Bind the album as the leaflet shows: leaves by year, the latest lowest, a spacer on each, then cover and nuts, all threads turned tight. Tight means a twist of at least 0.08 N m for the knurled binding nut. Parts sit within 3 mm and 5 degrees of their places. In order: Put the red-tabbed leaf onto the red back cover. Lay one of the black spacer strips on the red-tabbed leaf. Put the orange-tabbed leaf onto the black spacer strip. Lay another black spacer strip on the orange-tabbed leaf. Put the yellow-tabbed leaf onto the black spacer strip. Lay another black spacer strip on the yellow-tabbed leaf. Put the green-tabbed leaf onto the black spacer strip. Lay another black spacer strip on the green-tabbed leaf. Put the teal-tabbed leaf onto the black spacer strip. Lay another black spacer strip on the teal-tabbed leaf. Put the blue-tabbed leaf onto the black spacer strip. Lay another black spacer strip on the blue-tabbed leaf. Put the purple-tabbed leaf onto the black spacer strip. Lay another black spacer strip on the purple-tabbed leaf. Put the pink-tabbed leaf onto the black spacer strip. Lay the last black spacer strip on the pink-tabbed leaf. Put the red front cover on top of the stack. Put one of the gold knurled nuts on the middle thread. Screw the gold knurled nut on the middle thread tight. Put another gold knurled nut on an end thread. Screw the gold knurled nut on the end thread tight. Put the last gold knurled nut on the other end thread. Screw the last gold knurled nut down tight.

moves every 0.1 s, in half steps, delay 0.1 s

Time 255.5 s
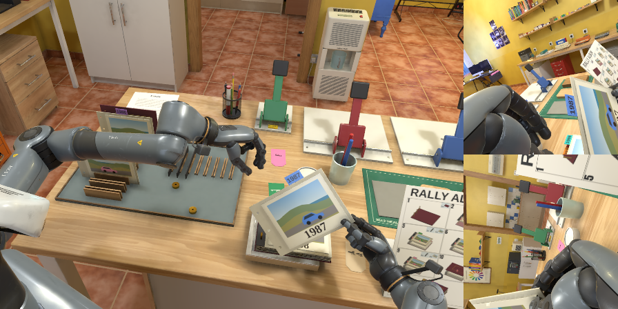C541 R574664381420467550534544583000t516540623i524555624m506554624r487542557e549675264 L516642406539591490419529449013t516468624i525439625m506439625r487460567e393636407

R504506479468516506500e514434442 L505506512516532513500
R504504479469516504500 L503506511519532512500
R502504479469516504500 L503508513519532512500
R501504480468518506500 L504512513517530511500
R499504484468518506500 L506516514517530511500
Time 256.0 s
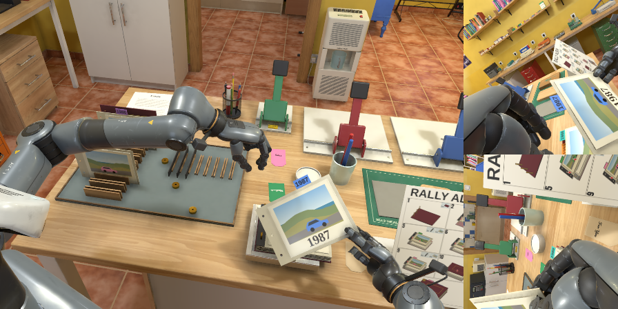C541 R576666376431481570542568560000t516540623i524555624m506554624r487542557e552657249 L517644410527596495405525480013t516468624i525439625m506439625r487460567e397632407

R498504486468518506500 L508518515520532510500
R497504487468518506500 L511520514520532510500
R498506490469518509500 L511524517520530510500
R496508495470520510500 L511526517520530510500
R494512504471520512500 L513530518521530511500
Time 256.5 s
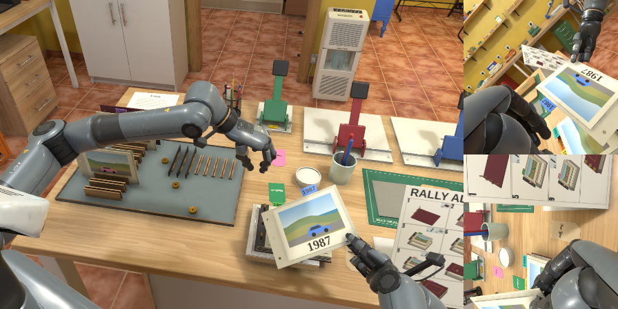C541 R576668373445500584545584530000t516540623i524555624m506554624r487542557e552630244 L520649414518598506402517512013t516468624i525439625m506439625r487460567e404631407

R494516508475520514500 L513530518521530511500
R495516522481524519500 L515534519521530511500
R490524537486524522500 L517536520522530509500
R483532550493524523500 L517538520522530509500
R484538553497522523500 L515536519520526510500
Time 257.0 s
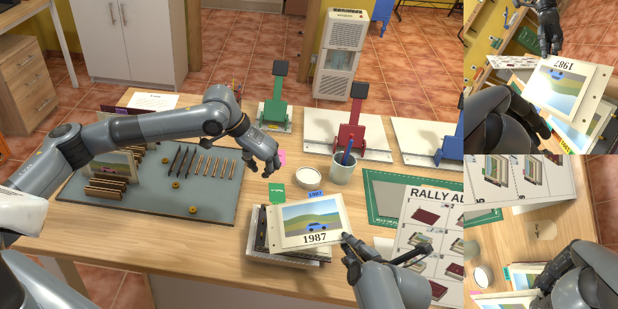C541 R575673378462511592534594503000t516539623i524555624m506554624r487542557e554625249 L523658420513597521409503541013t516468624i525439625m506439625r487460567e413632405

R485538542500516518500 L511528514514518507500
R490536524501510512500 L507516508509512505500
R495526509502506505500 L503506504
R499514502 L500500500503502499500
R500506500
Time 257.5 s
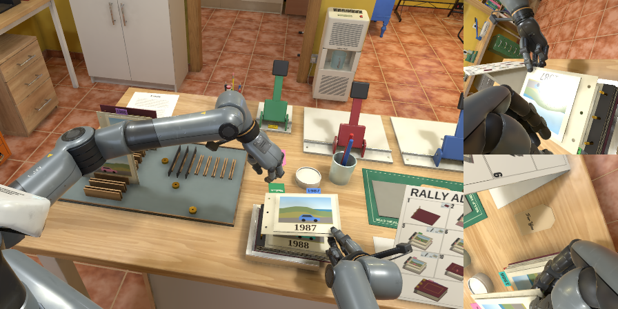C541 R573682387473508596521598498000t516539623i524555624m506554624r487542557e557639255 L526665424511595530417492555013t516468624i525439625m506439625r487460567e419632403

L497500501500500500500
R500500500499500502500
Ri499483492r500501499 L500500500
hold
hold
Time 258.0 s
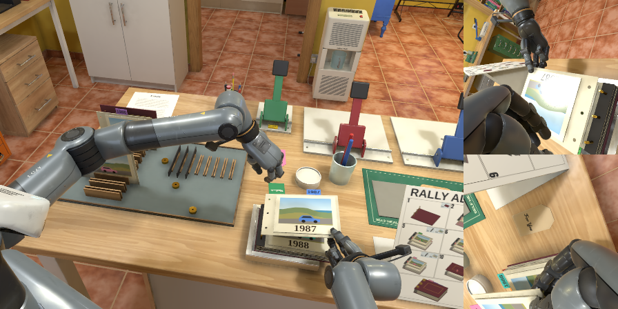C541 R573683387473508596521598498000t516539623i524555624m506554624r487542557e557640255 L526665424512594531417492555013t516468624i525439625m506439625r487460567e419632403

R496500500501500498500
R494504499
R491508500501502498500
R489508499
R489508499503500499500
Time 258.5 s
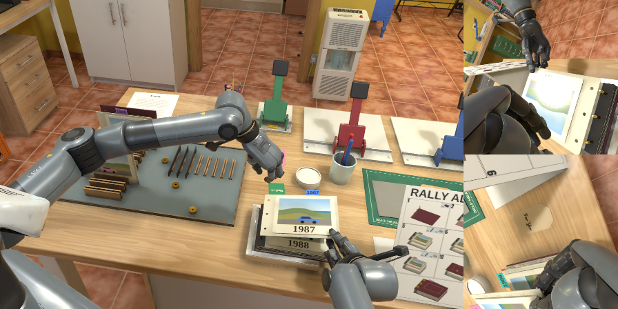C541 R572684387473508596522598498000t516539623i524555624m506554624r486543556e557640255 L526665424512594531417492555013t516468624i525439625m506439625r487460567e419632403

R494506499
R497510501
R500512500
R500514500
R500516500
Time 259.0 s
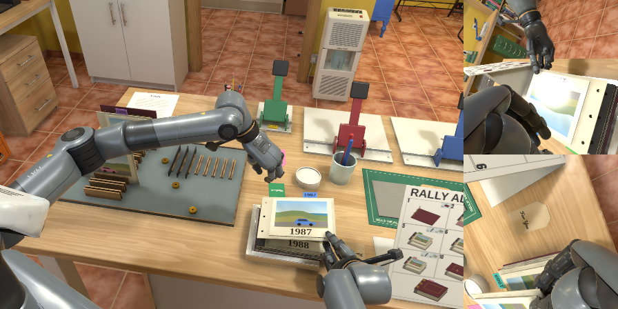C541 R570687387473507596522597499000t516539623i524555624m506554624r486543556e557641255 L526665424512594531417492555013t516468624i525439625m506439625r487460567e419632403

R498516499
R498514499
hold
hold
hold
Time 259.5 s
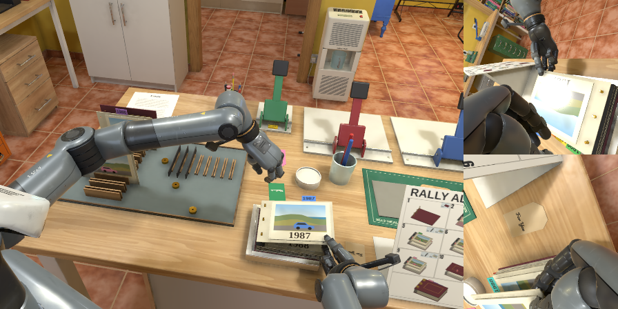C541 R570690387473507596522597499000t516539623i524555624m506554624r486543556e557644255 L526665424512594531417492555013t516468624i525439625m506439625r487460567e419632403

hold
R500502500499500493500 L489506508498498499500
R498502499497500487500t504523490i499487494m500488494 L476514517496494498500
R497500501t501508497i500495498m500496498 L454524533495488497500e456508516
R497496501t500499500i500501500m500501500 L437532544494486499500
R497494501t500499500m500502500 L428542553492484498500
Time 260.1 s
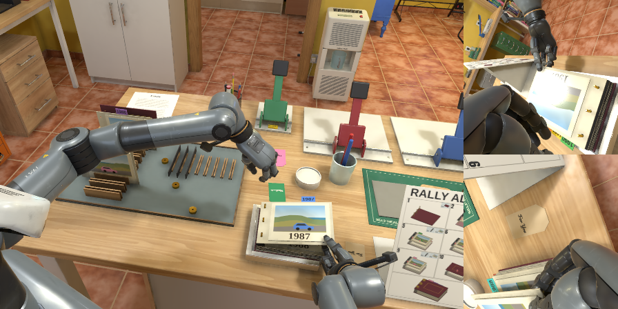C541 R570691387474510596528596498000t517539623i524555624m506554624r486543556e557644255 L521668427511595529414494551013t516468624i525439625m506439625r487460567e413634405

R498494499t500499500i500502500m500502500 L427544555493482496500
R498500499492502503500t500499500i500502500m500502500 L426546556493484496500
R501506498481504506500t500496500i500505500m500505500r500499502 L426544556493484496500
R501512498473504509500t500496500r500499505 L425542558495484497500
R501516494470504510500r500499505 L423540557496486495500e443516498
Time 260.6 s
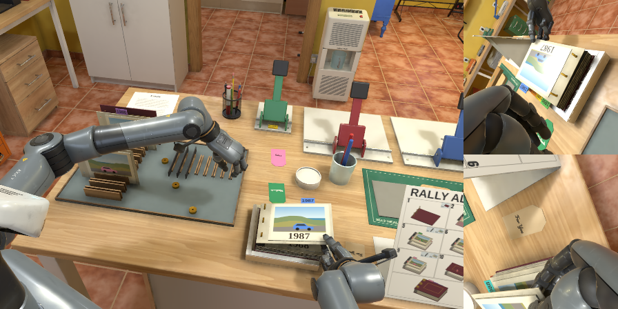C541 R570691387475515596525596491007t517535623i525559625m506558624r486543556e558643256 L501679442509596525407499537013t516468624i525439625m506439625r487460567e395641407

R498516483477504506500r500499505 L420536555494486495500e442512495
R494516472486502502500r500499505 L417534552494484495500e443510493
R495512470493500501500r500499505 L415532551494484495500e445510490
R495504475497500501500 L418532550494484495500e450512488
R497492476 L425536549493484496500e463510490
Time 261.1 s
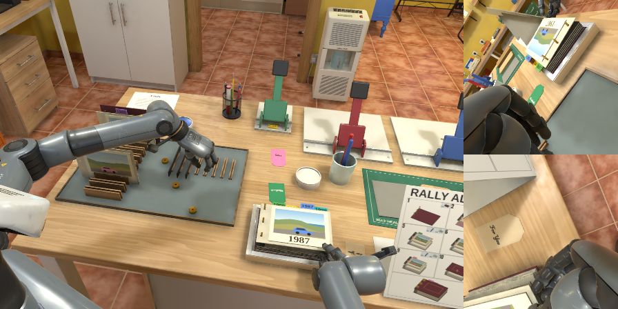C541 R569695382476531592520594474013t517533623i525563625m506561624r487541565e558641257 L479689457511597522403505523013t516468624i525439625m506439625r487460567e379645405

R497478476 L432542546495486497500
R498450479502496496500i500499500 L453536534497490496500
R497432485503488495500 L477530518
R501446494507478490500 L495516506
R504472505509470487500
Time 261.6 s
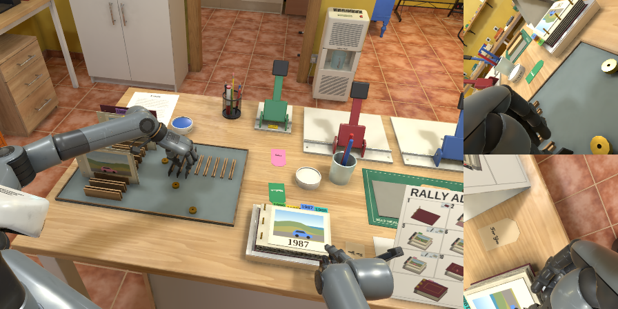C541 R568686376474531592523594475012t517533623i525562625m506561624r487540566e556629252 L464699467512597519401510513013t516468624i525439625m506439625r487460567e373648403

R506492510510468485500
R504496513510468485500 L500500500
R503500513511466483500
R503502513511466483500
R503504513511468483500
